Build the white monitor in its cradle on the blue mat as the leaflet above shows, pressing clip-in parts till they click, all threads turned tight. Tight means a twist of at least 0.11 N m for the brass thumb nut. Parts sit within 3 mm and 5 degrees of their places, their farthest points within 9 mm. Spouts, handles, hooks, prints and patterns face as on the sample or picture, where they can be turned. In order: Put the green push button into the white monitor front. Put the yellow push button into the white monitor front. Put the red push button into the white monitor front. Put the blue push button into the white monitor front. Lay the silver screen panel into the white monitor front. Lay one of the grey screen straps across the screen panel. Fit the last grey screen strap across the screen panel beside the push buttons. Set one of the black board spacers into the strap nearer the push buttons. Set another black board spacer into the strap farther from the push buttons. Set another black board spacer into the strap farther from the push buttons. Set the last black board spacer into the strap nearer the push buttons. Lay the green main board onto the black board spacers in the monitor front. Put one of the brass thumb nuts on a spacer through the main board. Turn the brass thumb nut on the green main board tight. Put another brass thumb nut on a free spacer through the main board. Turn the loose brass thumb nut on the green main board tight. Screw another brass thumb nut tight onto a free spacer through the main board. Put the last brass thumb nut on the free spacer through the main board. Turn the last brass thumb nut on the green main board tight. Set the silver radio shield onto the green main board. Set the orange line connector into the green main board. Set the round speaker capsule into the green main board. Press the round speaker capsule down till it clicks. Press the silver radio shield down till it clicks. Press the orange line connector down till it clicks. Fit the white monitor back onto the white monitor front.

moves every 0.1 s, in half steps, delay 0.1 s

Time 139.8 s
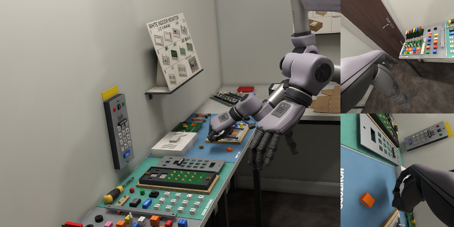C518 R530668658467581548409486461001t515534608i522556609m505545566r488541559l473539554e631593673 L551610478500600500593500536096t515512623i526395624m505394625r484394622l460398603e639578530

R502496470520476518500
R508502467520474516500
R512506462520472512500
R515512460517472510500
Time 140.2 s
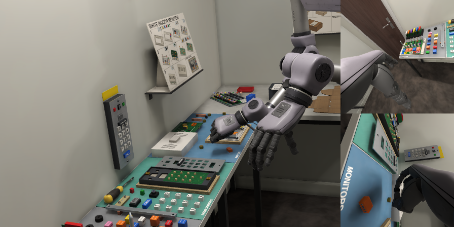C518 R530667651449568553419483443001t515534608i522556609m505545566r488541559l473539554e631593675 L551610478500600500593500536096t515512623i526395624m505394625r484394622l460398603e639578530

R521518459515472510500
R522520463513474509500
R519520474511478505500
R512520482506482503500
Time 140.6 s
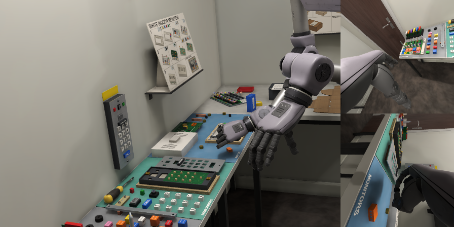C518 R534670643435558549433486427001t515534608i522556609m505545566r488541559l473539554e631593675 L551610478500600500593500536096t515512623i526395624m505394625r484394622l460398603e639578530

R507518491504488502500
R503518494502494502500
R501520494
R502522496500498500500
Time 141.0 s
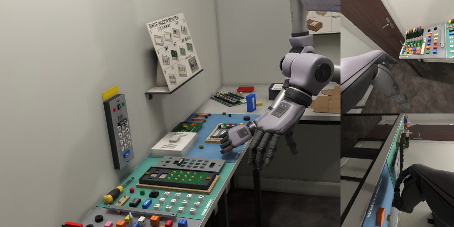C518 R535674641430555545439487422001t515534608i522556609m505545566r488541559l473539554e627593675 L551610478500600500593500536096t515512623i526395624m505394625r484394622l460398603e639578530

R502520498
R500518500
R500512500
R500506500
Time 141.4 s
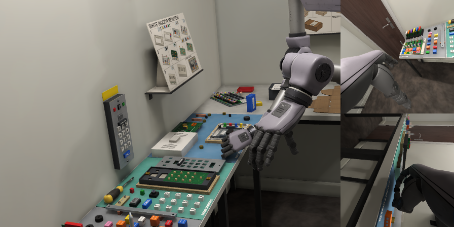C518 R536678640430555545439487422001t515534608i522556609m505545566r488541559l473539554e624593674 L551610478500600500593500536096t515512623i526395624m505394625r484394622l460398603e639578530

hold
hold
hold
R500500500500502500500t501502499i500498499
R500500500498502500500t500499500i500499500
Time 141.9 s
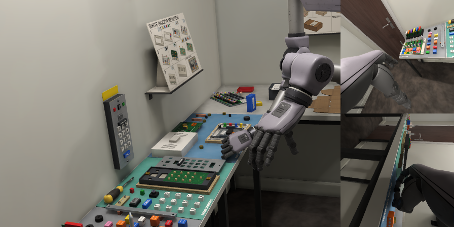C518 R536679640430556545439487422001t515534608i522556609m505545566r488541559l473539554e623593674 L551610478500600500593500536096t515512623i526395624m505394625r484394622l460398603e639578530

Ri500501500
hold
Rt500499500i500502500
hold
